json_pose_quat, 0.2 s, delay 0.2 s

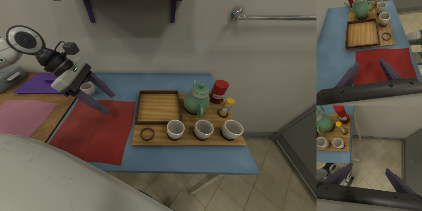R 395 -338 960, 24 7 -97, 30 -95 0, 128. L 360 341 852, 22 -46 -86, -90 -44 0, 81. Base. Camera 142 32 1187, 62 27 -74, 41 -91 0
{"right": {"position": [0.395, -0.338, 0.960], "rotation": [0.018, -0.981, -0.149, -0.123], "gripper": 0.128}, "left": {"position": [0.360, 0.341, 0.852], "rotation": [0.142, 0.819, -0.509, 0.224], "gripper": 0.081}, "base": [0.000, 0.000, 0.000]}

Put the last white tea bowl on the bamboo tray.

{"right": {"position": [0.395, -0.338, 0.959]}, "left": {"position": [0.388, 0.433, 0.857], "rotation": [0.108, 0.865, -0.447, 0.201]}}
